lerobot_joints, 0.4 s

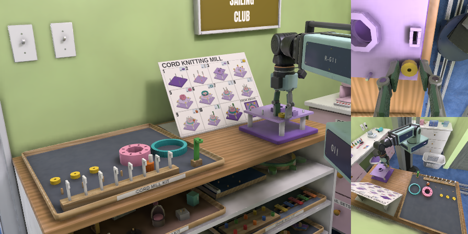R joints 78 93 12 13 0 -92 64, 147 -475 99, 0 0 -100, -61 80 0, 34. Torso joints 614. Base. Camera 471 619 421, 3 -96 -28, -100 -2 -5
{"j1.pos": 78.5, "j2.pos": 92.6, "j3.pos": 12.4, "j4.pos": 12.6, "j5.pos": 0.1, "j6.pos": -92.5, "j7.pos": 64.3, "grip.pos": 35, "t1.pos": 614.5, "forward.pos": 0.0, "left.pos": 0.0, "turn_left.pos": 0.0}

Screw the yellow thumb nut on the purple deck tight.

{"j1.pos": 78.5, "j2.pos": 92.6, "j3.pos": 12.9, "j4.pos": 13.1, "j5.pos": 0.2, "j6.pos": -92.6, "j7.pos": 3.9, "grip.pos": 35, "t1.pos": 614.4, "forward.pos": 0.0, "left.pos": 0.0, "turn_left.pos": 0.0}
